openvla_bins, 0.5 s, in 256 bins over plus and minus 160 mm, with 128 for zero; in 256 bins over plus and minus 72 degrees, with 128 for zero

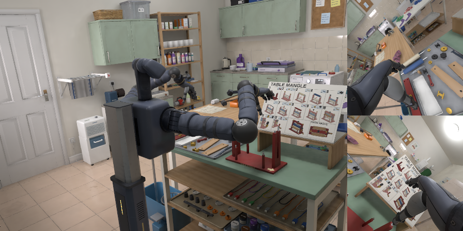R 465 -52 1451, 50 74 44, 46 -66 59, 96, tips 15 -12 123, 21 106 124, 4 106 125, -13 107 122, -28 104 102. L 106 -104 1860, 8 96 26, -71 24 -66, 96, tips 15 12 123, 21 -106 124, 4 -106 125, -13 -107 122, -28 -104 102. Base. Camera 701, -8 -96 -26

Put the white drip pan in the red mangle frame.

108 159 126 129 131 161 255 128 128 128 128 128 128 128 128 128 128 128 128 128 128 128 128 128 128 128 128 128 255 128 128 128 128 128 128 128 128 128 128 128 128 128 128 128 128 128 128
